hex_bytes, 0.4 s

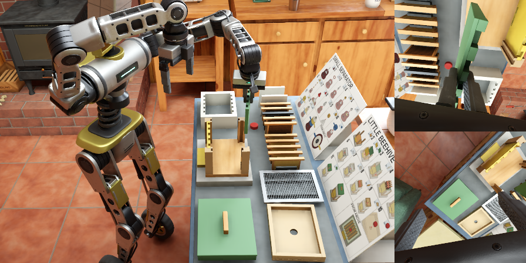R -74 570 984, 0 100 0, 51 0 86, 110. L 158 774 1180, 4 97 24, -99 0 16, 12. Base. Camera 1877, -2 61 79, 100 4 0

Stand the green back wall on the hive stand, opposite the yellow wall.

800800800800800800000A0487484579D80A663FFF800800800
